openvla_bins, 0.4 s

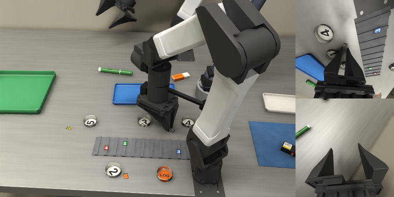R -162 -297 1107, -60 71 35, -66 -70 29, 75. L 61 79 835, -3 74 67, -56 54 -63, 14. Camera 617, 0 -76 -65

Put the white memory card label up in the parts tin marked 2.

128 128 128 128 128 128 255 128 128 128 128 128 128 25
